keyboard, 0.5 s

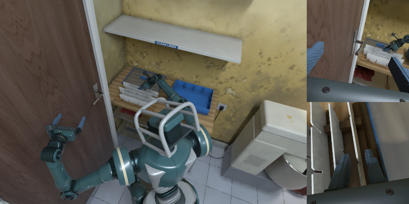R -57 1003 1110, -64 73 25, 36 0 93, 26. L -374 723 551, 8 7 99, 100 5 -8, 110. Base. Camera 1066, 4 73 69, 100 -5 0

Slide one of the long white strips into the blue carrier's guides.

R> x26
